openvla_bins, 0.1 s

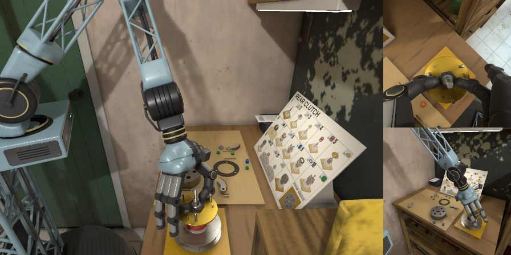R 12 200 593, 28 95 11, -75 29 -59, 33, tips 0 -29 157, 30 94 176, 0 27 161, -30 94 176. Camera 570, -4 -89 -46

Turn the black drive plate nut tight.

128 127 127 128 119 123 58 128 127 128 128 128 128 128 128 128 128 128 128
